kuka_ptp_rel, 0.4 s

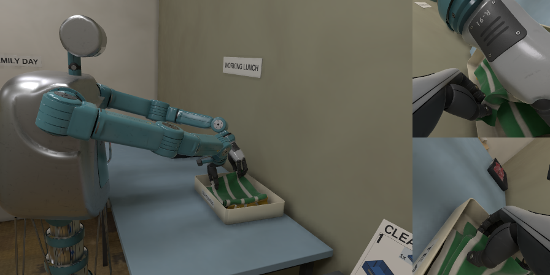R joints 78 -12 -89 30 105 -48 -64, 566 116 42, 17 0 -99, 0 100 0, 38, tips 15 20 124, 21 74 125, 4 73 126. L joints 78 18 -78 48 90 -47 -54, 669 113 83, 27 10 -96, -34 94 0, 0, tips 15 -36 126, 20 -52 126, 4 -50 126. Torso joints 345. Base. Camera 234 -1094 551, 22 94 -24, 97 -22 5

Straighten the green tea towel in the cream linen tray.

R: PTP_REL {A1 -1.80, A2 -0.30, A3 1.89, A4 -2.16, A5 1.01, A6 0.75, A7 -3.78}
R: GRIP(38.2)
